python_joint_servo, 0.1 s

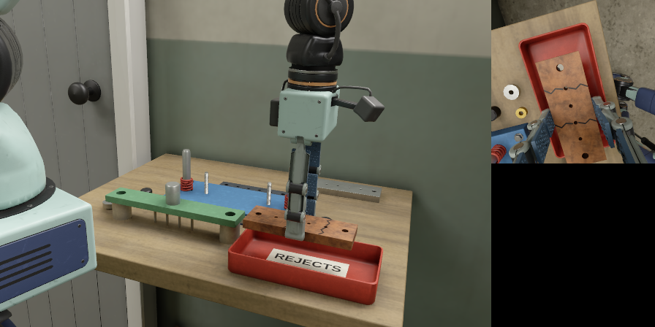R joints 31 21 0 123 0 36 41, 368 -202 88, 0 0 -100, -95 -31 0, 55. Torso joints 383. Base. Camera -134 -499 355, 74 59 -31, 63 -77 3
arm.servo_j([0.542, 0.363, 0.006, 2.151, -0.005, 0.627, 0.721])
arm.gripper.move(0.055)
torso.move(0.383)
base.move(0.000, 0.000, 0.000)

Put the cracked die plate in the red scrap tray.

arm.servo_j([0.552, 0.392, 0.001, 2.138, -0.007, 0.607, 0.706])
arm.gripper.move(0.046)
